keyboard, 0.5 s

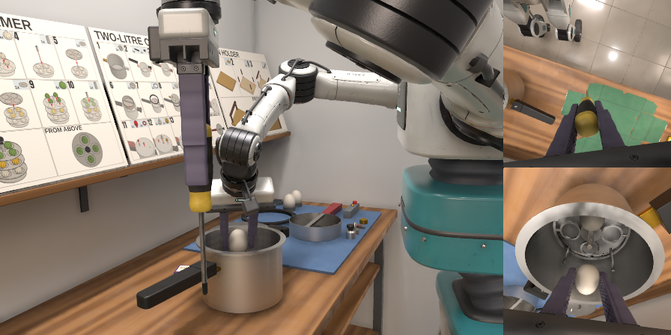R -36 308 899, -5 85 53, -99 0 -10, 42. L -62 84 491, 0 100 0, 0 0 -100, 29. Base. Camera 412, 0 16 99, 100 3 0

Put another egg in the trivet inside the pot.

R> f52 w1 x2 L> x29
